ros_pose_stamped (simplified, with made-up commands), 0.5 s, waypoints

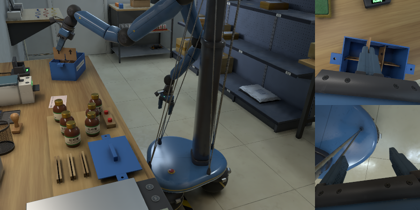R 120 -208 527, 10 3 -99, 64 -77 4, 94. L 735 0 1018, 48 -3 -88, -7 -100 0, 2. Base. Camera 219 1578 1465, -2 -89 -45, -100 1 2
right_pose: {position: {x: 0.1201, y: -0.2082, z: 0.5268}, orientation: {x: 0.938, y: 0.342, z: 0.054, w: 0.002}}
right_gripper: {position: 0.0940}
left_pose: {position: {x: 0.7351, y: 0.0003, z: 1.0182}, orientation: {x: 0.969, y: -0.031, z: 0.246, w: 0.010}}
left_gripper: {position: 0.0018}
base: {forward: 0.0000, left: 0.0000, turn_left: 0.000}

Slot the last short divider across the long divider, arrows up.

right_pose: {position: {x: 0.1207, y: -0.2085, z: 0.5268}, orientation: {x: 0.940, y: 0.337, z: 0.054, w: 0.003}}
left_pose: {position: {x: 0.7343, y: 0.0006, z: 0.9637}, orientation: {x: 0.969, y: -0.016, z: 0.246, w: 0.005}}
left_gripper: {position: 0.0000}
base: {forward: 0.0008, left: 0.0009, turn_left: 0.000}
